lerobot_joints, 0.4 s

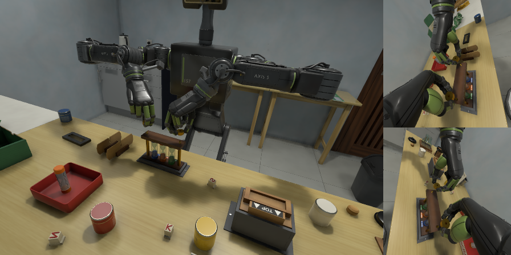R joints 95 45 -87 121 79 -61 29, 423 -63 167, 0 0 -100, 63 77 0, 18, tips 15 30 124, 25 62 126, 7 64 125, -10 43 56, -22 42 51. L joints 96 47 -88 118 87 -58 18, 426 69 168, -2 -1 -100, -56 83 0, 18, tips 15 -29 124, 24 -63 126, 7 -63 125, -10 -42 56, -22 -41 51. Torso joints 362. Base. Camera 912 278 466, -83 -29 -48, -37 93 7
{"right_j1.pos": 94.8, "right_j2.pos": 45.4, "right_j3.pos": -86.8, "right_j4.pos": 120.8, "right_j5.pos": 79.4, "right_j6.pos": -60.8, "right_j7.pos": 29.0, "right_grip.pos": 18, "right_thumb_x.pos": 14.9, "right_thumb_y.pos": 29.9, "right_thumb_z.pos": 124.5, "right_index_x.pos": 24.7, "right_index_y.pos": 61.6, "right_index_z.pos": 125.6, "right_middle_x.pos": 6.5, "right_middle_y.pos": 63.7, "right_middle_z.pos": 124.7, "right_ring_x.pos": -10.1, "right_ring_y.pos": 43.3, "right_ring_z.pos": 55.8, "right_little_x.pos": -22.1, "right_little_y.pos": 41.7, "right_little_z.pos": 50.7, "left_j1.pos": 96.0, "left_j2.pos": 46.7, "left_j3.pos": -88.3, "left_j4.pos": 118.0, "left_j5.pos": 86.5, "left_j6.pos": -57.7, "left_j7.pos": 18.5, "left_grip.pos": 19, "left_thumb_x.pos": 14.7, "left_thumb_y.pos": -29.5, "left_thumb_z.pos": 124.4, "left_index_x.pos": 23.7, "left_index_y.pos": -62.6, "left_index_z.pos": 125.6, "left_middle_x.pos": 6.7, "left_middle_y.pos": -63.3, "left_middle_z.pos": 125.0, "left_ring_x.pos": -10.4, "left_ring_y.pos": -42.0, "left_ring_z.pos": 56.1, "left_little_x.pos": -21.8, "left_little_y.pos": -41.0, "left_little_z.pos": 51.2, "t1.pos": 362.2, "forward.pos": 0.0, "left.pos": 0.0, "turn_left.pos": 0.0}

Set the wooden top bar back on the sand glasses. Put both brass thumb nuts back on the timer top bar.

{"right_j1.pos": 94.8, "right_j2.pos": 45.8, "right_j3.pos": -86.8, "right_j4.pos": 121.1, "right_j5.pos": 79.4, "right_j6.pos": -60.8, "right_j7.pos": 28.9, "right_grip.pos": 3, "right_thumb_x.pos": 16.9, "right_thumb_y.pos": 45.8, "right_thumb_z.pos": 119.5, "right_index_x.pos": 23.0, "right_index_y.pos": 53.1, "right_index_z.pos": 122.9, "right_middle_x.pos": 6.1, "right_middle_y.pos": 58.0, "right_middle_z.pos": 122.3, "right_ring_x.pos": -10.2, "right_ring_y.pos": 43.6, "right_ring_z.pos": 55.7, "right_little_x.pos": -21.8, "right_little_y.pos": 41.7, "right_little_z.pos": 50.6, "left_j1.pos": 95.9, "left_j2.pos": 46.7, "left_j3.pos": -88.4, "left_j4.pos": 118.1, "left_j5.pos": 86.5, "left_j6.pos": -57.7, "left_j7.pos": 18.5, "left_grip.pos": 4, "left_thumb_x.pos": 17.0, "left_thumb_y.pos": -44.8, "left_thumb_z.pos": 120.0, "left_index_x.pos": 22.1, "left_index_y.pos": -53.6, "left_index_z.pos": 122.8, "left_middle_x.pos": 6.4, "left_middle_y.pos": -56.5, "left_middle_z.pos": 122.3, "left_ring_x.pos": -10.6, "left_ring_y.pos": -42.2, "left_ring_z.pos": 55.9, "left_little_x.pos": -21.3, "left_little_y.pos": -41.0, "left_little_z.pos": 51.1, "t1.pos": 362.2, "forward.pos": 0.0, "left.pos": -0.1, "turn_left.pos": 0.0}
